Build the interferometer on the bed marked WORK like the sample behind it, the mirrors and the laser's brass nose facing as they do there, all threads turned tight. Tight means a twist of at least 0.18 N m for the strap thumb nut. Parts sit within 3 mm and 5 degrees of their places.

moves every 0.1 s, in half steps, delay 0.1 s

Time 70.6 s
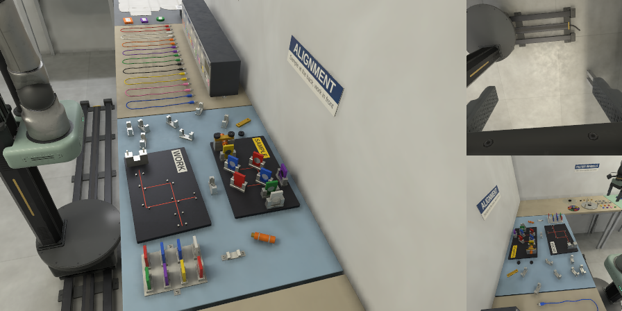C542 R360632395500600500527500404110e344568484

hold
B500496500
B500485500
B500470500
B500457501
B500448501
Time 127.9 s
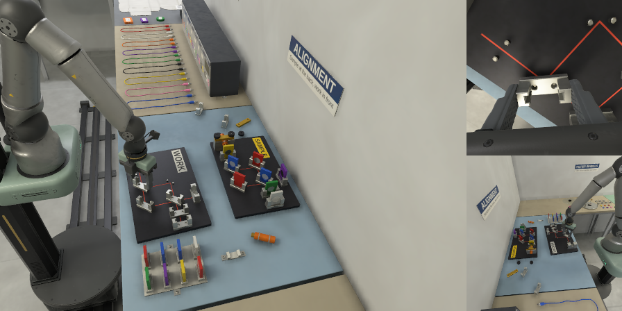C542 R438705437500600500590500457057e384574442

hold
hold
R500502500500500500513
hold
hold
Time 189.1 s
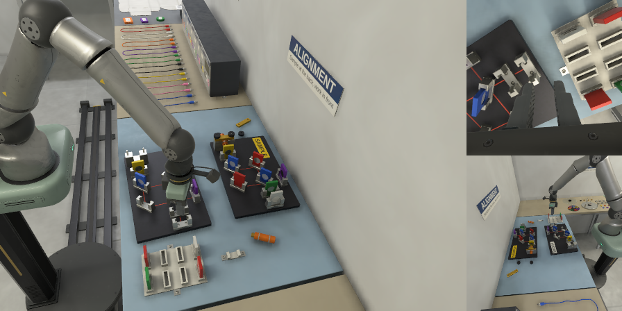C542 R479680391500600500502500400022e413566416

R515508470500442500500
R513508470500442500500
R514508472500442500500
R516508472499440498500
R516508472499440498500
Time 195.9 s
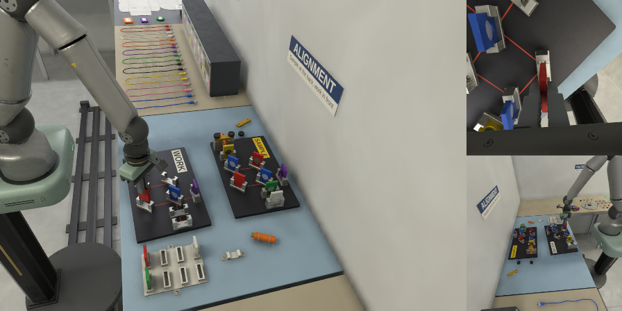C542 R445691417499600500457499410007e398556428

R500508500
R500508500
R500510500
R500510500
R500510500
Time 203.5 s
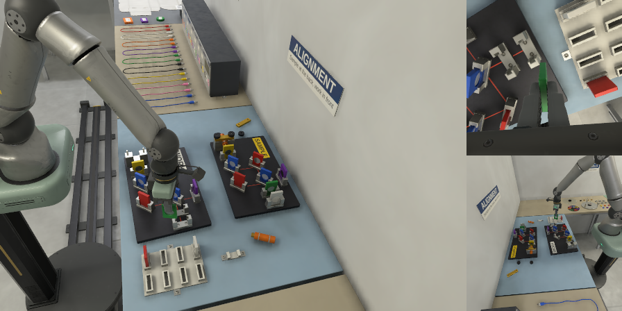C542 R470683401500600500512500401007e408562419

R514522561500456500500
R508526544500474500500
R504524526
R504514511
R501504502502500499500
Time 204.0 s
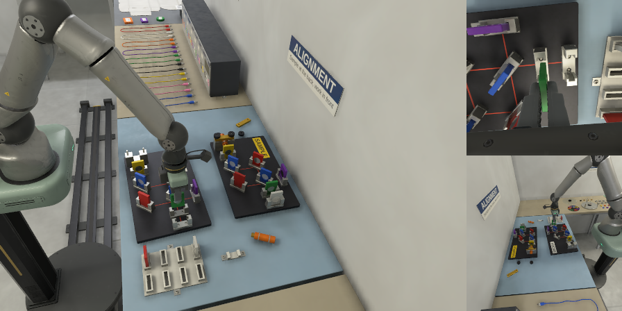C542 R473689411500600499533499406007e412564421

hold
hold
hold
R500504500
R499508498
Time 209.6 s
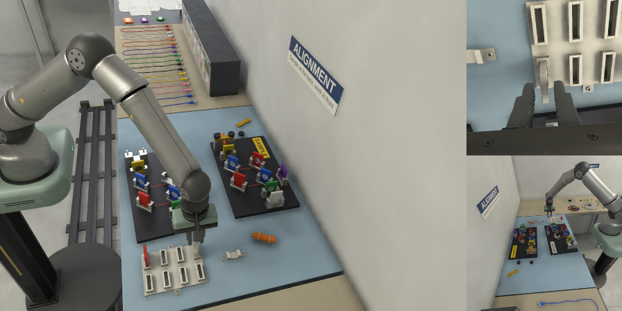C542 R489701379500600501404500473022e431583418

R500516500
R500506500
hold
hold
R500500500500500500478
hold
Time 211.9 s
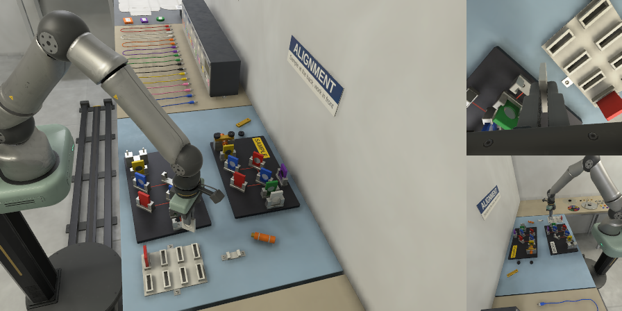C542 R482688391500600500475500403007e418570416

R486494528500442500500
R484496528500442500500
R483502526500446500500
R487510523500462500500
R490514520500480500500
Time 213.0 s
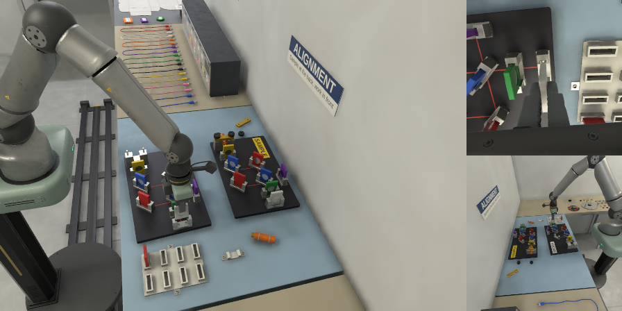C542 R476689401500600500533500406007e414567416

R500508500
R500510500
R500510500
R500510500
R500510500
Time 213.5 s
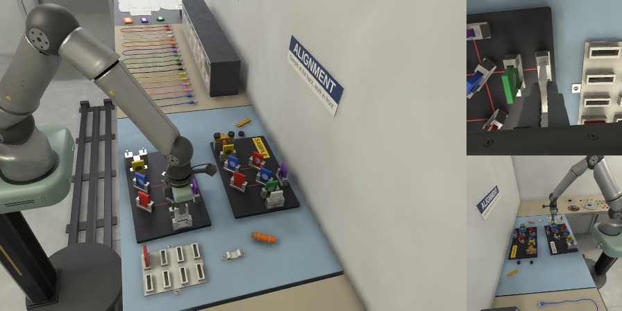C542 R476692401500600500533500406007e416568415

R500510500
R500508500
R500508500
R500508500
R500510500
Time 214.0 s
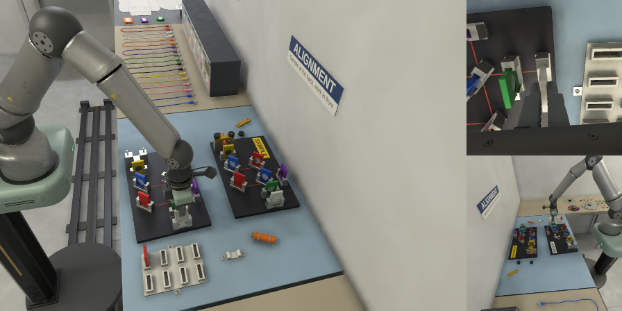C542 R476695401500600500533500406007e417569415

R500510500
R500510500
R500508500
R500508500
R500508500
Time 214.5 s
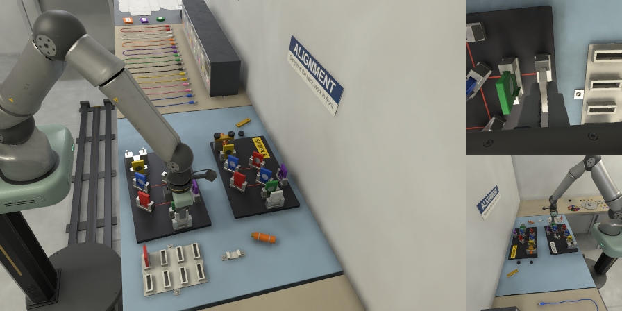C542 R476697401500600500533500406007e418570415

hold
hold
R500500500
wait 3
R500500500500500500515
hold
hold
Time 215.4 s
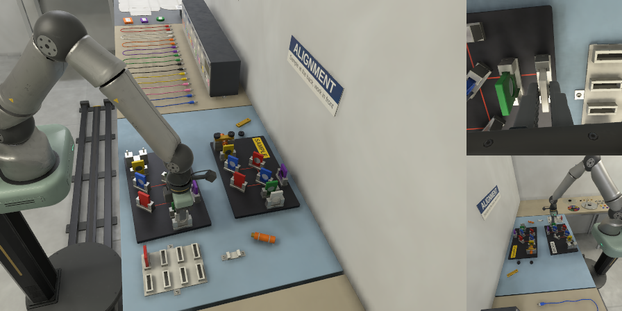C542 R476697401500600500533500406022e419571415

hold
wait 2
R500478500
R497456497500502500500
R486458483500520500500
R479472469500542500500
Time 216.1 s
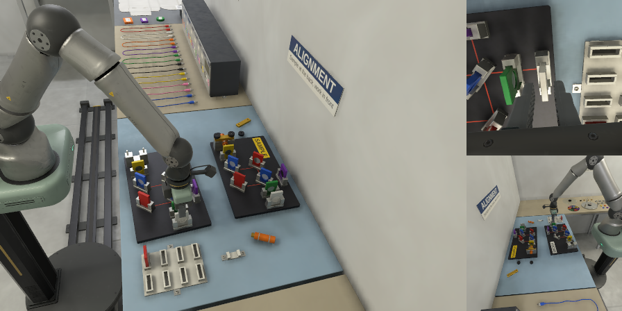C542 R475691399500600500527500404022e414567415

R478482465500554500500
R476490466500558500500
R476496466500558500500
R477498463500558500500
R475500464500558500500
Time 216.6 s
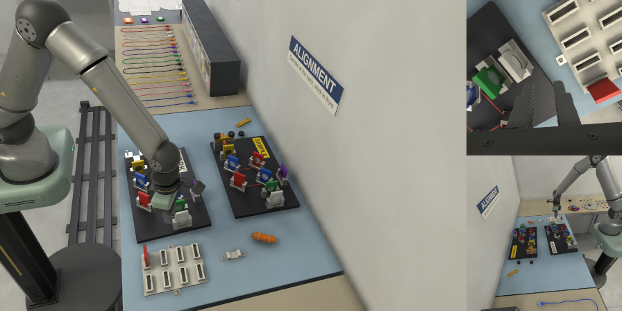C542 R468688388500600500467500406022e411564416

R475502464500558500500
R475502464500558500500
R476502466500558500500
R476502466500558500500
R476504466500558500500
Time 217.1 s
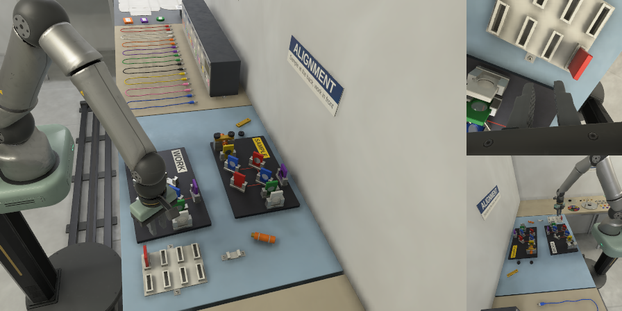C542 R462688379500600500425500434022e410564416

R476506466498558501500
R478508465498556501500
R479516469500540500500
R483522474500522500500
R491514484500510500500
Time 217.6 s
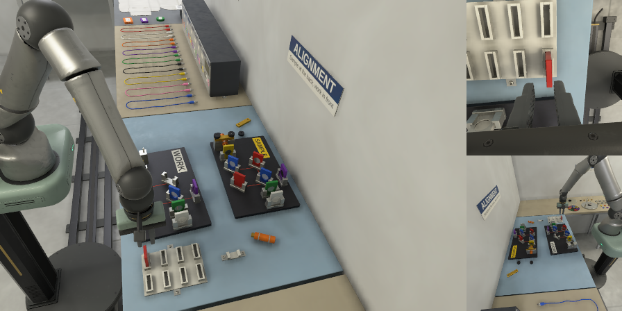C542 R455692370500600499404500472022e413566414

hold
hold
hold
R500516500
R500532500
R500540500
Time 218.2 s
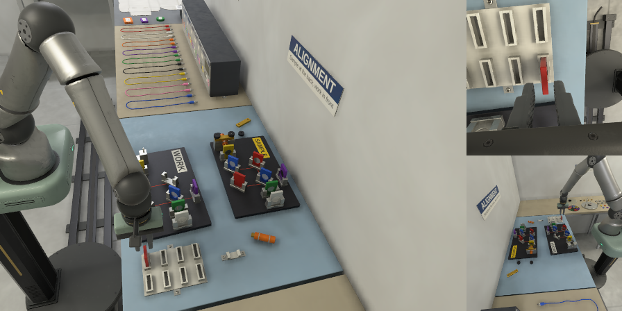C542 R455696370500600499404500473022e415568413

R499536503
R501526502
R500518500
hold
hold
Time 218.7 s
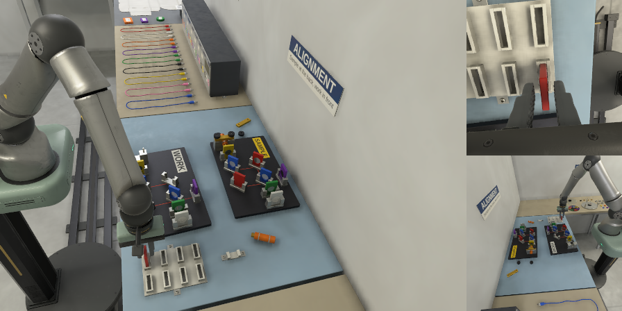C542 R455702370500600499404500473022e418571410

R500500500
hold
R500500500500500500478
hold
hold
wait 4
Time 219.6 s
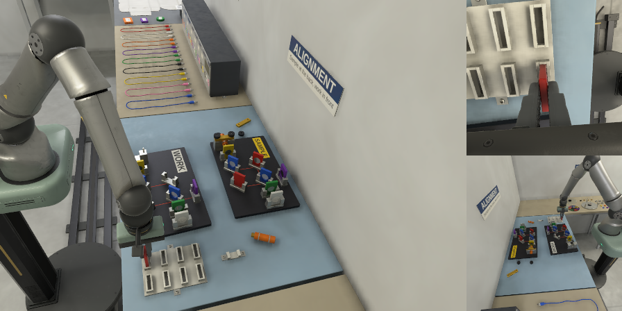C542 R455702370500600499404500473007e418571410

hold
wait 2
R499476504
R501452515500498500500
R503444547500488500500
R506448576500478500500
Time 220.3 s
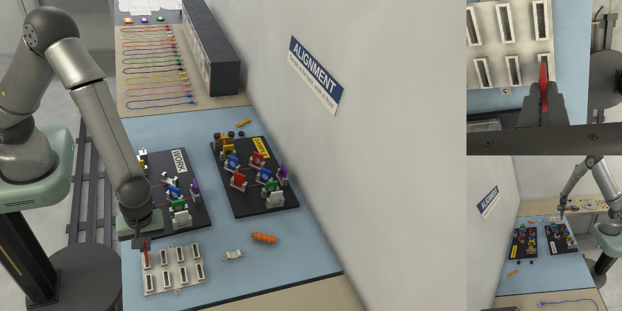C542 R456694375500600499405500469007e413566416

R505456593500472500500
R507464599501468502500
R508468601501466502500
R505470599502466499500
R505470599502466499500
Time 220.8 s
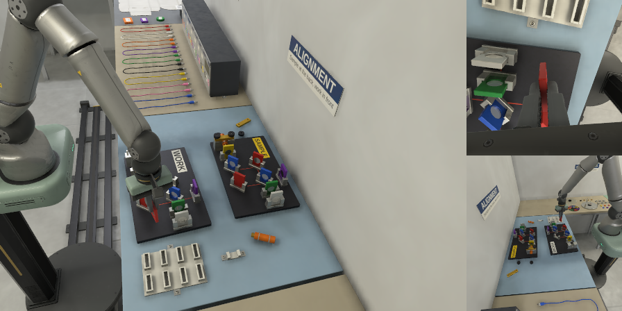C542 R458683405501600500421500439007e402558428

R506472601501466502500
R508476601501466502500
R506482601502466499500
R508492601502468499500
R508506601500468500500
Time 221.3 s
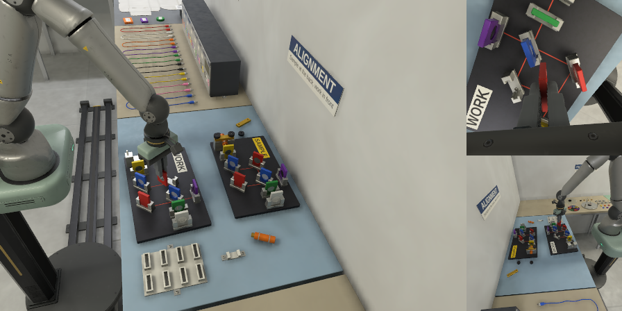C542 R459678430500600500442500418007e396555437

R506530582500472500500
R502548558500478500500
R502548533502488499500
R501538515502496499500
R499520503
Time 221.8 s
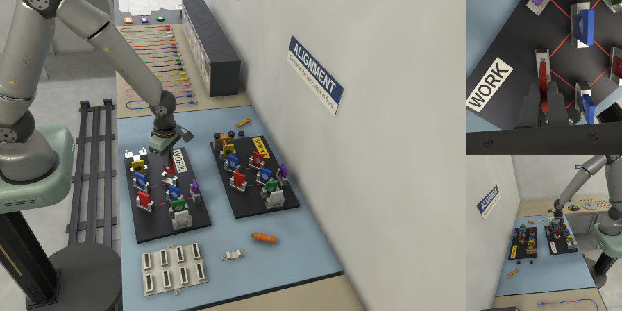C542 R460689445500600500457500410007e404559442

R500506500
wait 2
R500502500
R500506500
R500508500
R500508500
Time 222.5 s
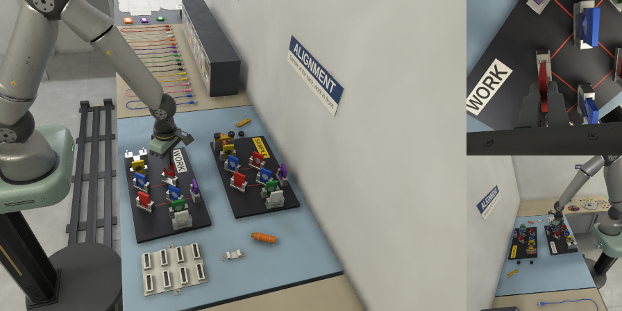C542 R461690445500600500457500410007e405560442

R500508500
R500510500
R500510500
R500510500
R500508500
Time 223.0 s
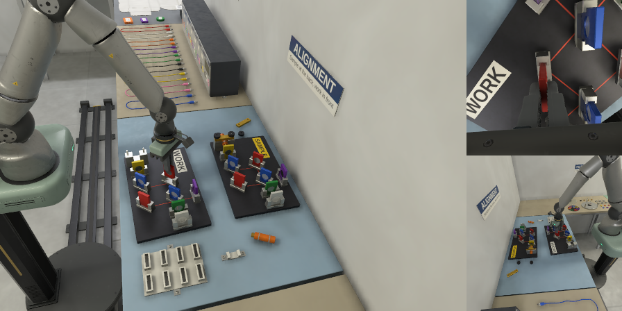C542 R461693445500600500457500410007e407561443

R500508500
R500508500
R500510500
R500510500
R500508500
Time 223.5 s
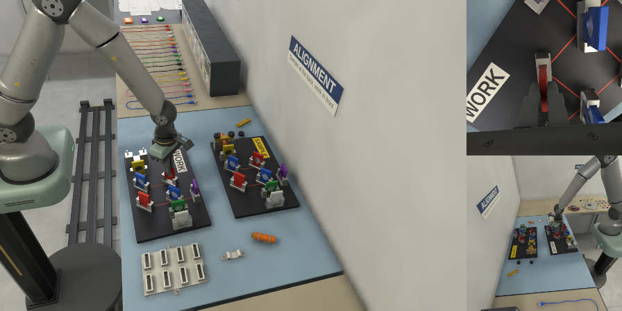C542 R461695445500600500457500410007e409563443

R500508500
R500510500
R500508500
hold
hold
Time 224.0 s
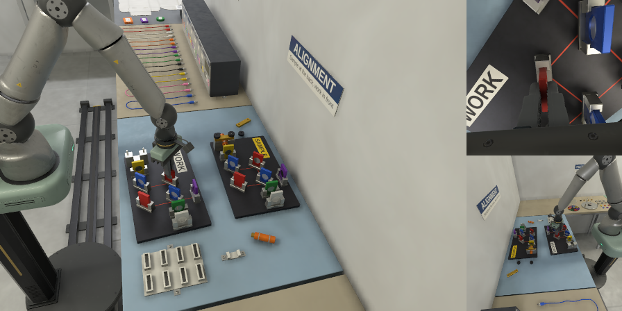C542 R461697445500600500457500410007e410563443

R500502500500500500515
hold
hold
hold
hold
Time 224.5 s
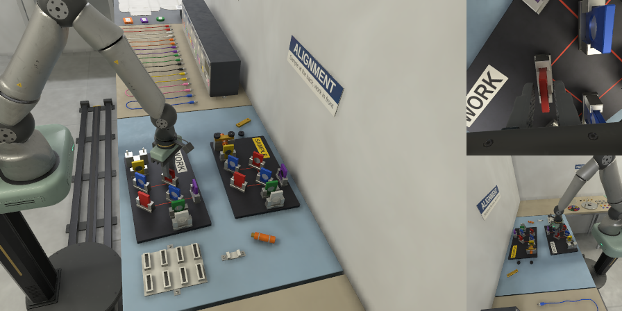C542 R461698445500600500457500410022e410564443

hold
hold
R503472497500500500513
R514450491
R543456471500496500500
R574476450499494503500
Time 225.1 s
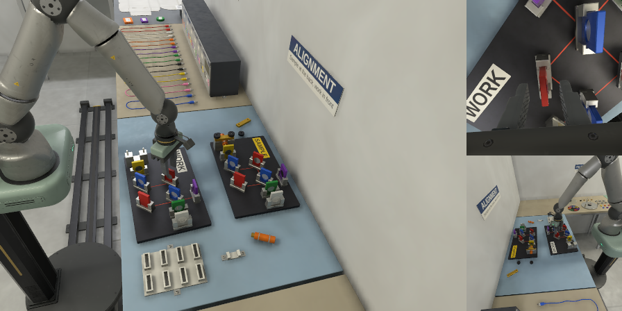C542 R465690442501600500458500409035e408561441

R588490440501492502500
R587498438500492500500
R589504437500492500500
R589506439500492500500
R589504439500492500500
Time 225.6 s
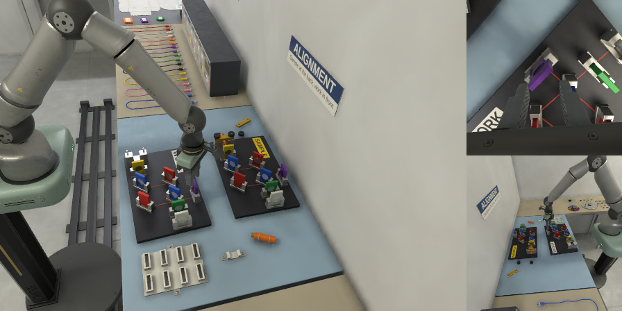C542 R490689425499600500465500406035e422572433

R589502439499492498500
R589504439499492498500
R589504437500492500500
R589508439500492500500
R589514439499490498500
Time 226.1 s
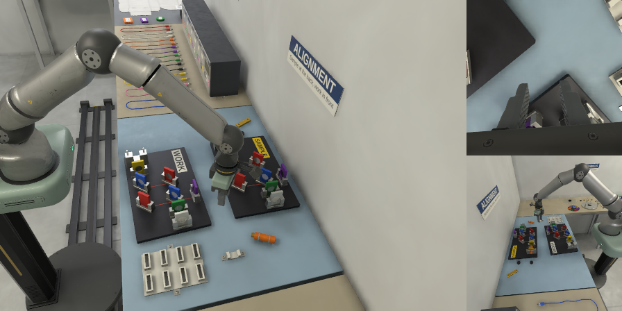C542 R515690407498600500472500404035e437590423

R586524442499492498500
R579536447499494498500
R554544465499496498500
R528542482
R513524494
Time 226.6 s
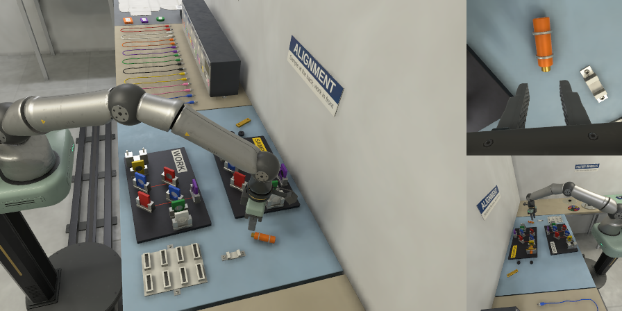C542 R531699395499600500478500403035e448615415

hold
hold
hold
R500518500500498500500
R500536500
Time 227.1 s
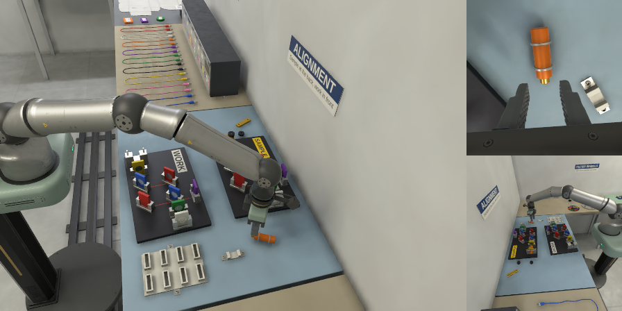C542 R532701395499600500478500403035e448617415

R502544499
R502540499
R500530500
R500518500
R500508500
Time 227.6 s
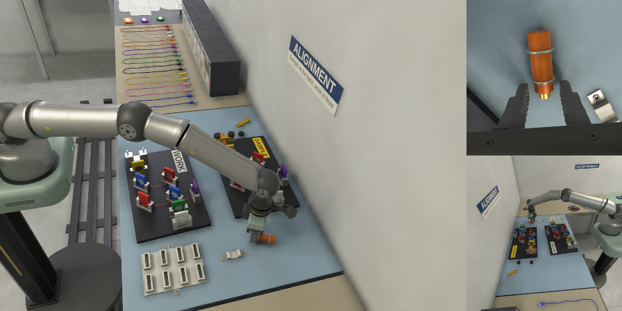C542 R532712395499600500478500402035e449623414

hold
hold
hold
R500500500500500500465
hold
hold
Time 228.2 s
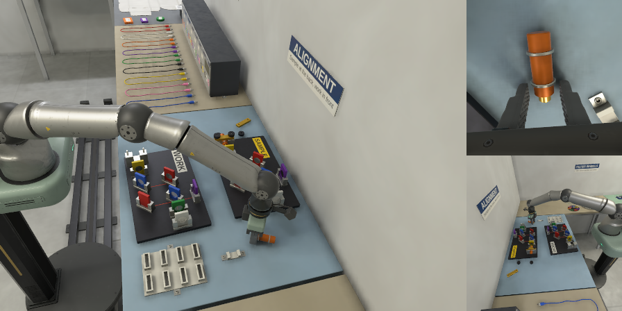C542 R532712395499600500478500402021e450623414

hold
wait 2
R497474503500498500500
R492446507500494500500
R474424517500478500500
R454420528500462500500
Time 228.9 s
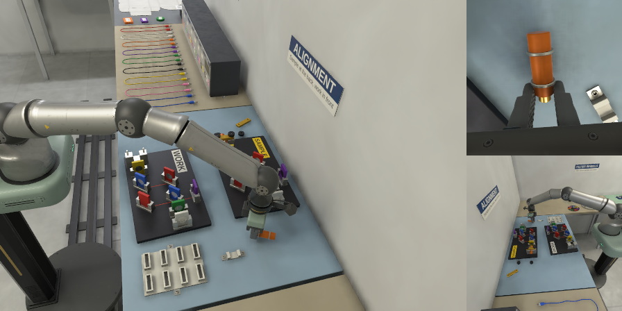C542 R531704396499600500483500402021e447612416

R435428540500452500500
R423446548500446500500
R416462553501444502500
R411472555501446502500
R409480557501446502500
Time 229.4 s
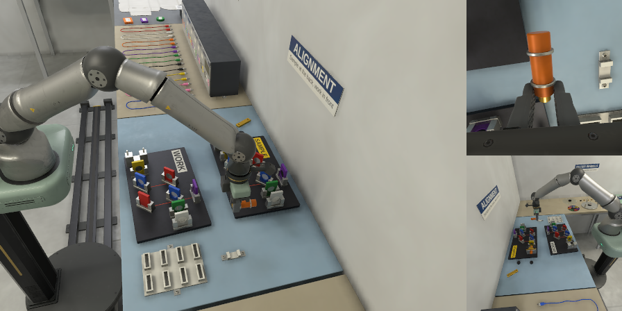C542 R511689409500600500531500405021e431583420

R409486557501444502500
R411492557500444500500
R411496555500446500500
R409498555501446502500
R409498557501446502500
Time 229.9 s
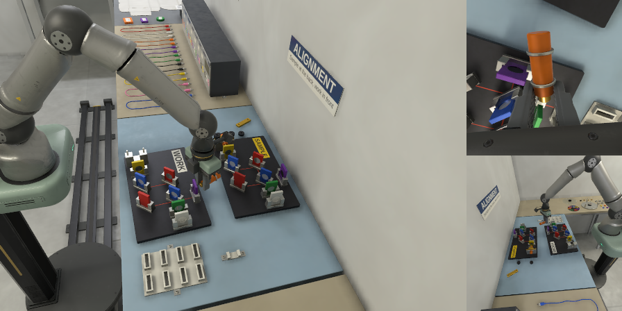C542 R486686425500600499576499435021e416567423

R409500557501446502500
R409500557500446500500
R409500557500446500500
R409500557501444502500
R411500557501444502500
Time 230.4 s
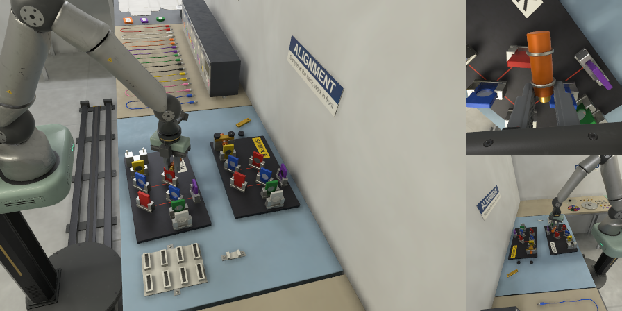C542 R458686443500600499599500488021e402558427

R411500557500446500500
R410502559500450500500
R413508556501456502500
R426522545501470502500
R444536535501486502500
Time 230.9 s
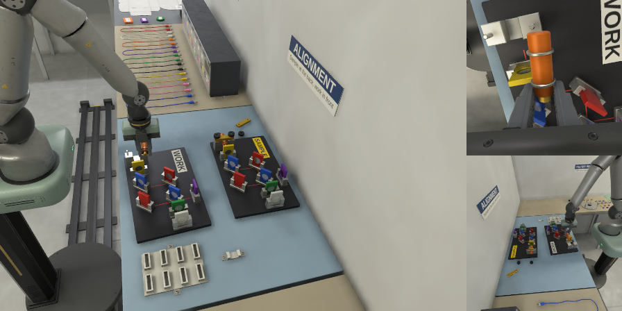C542 R436688457501600499596500530021e393553433

R469542521
R489538506
R500522500500500500500
hold
hold
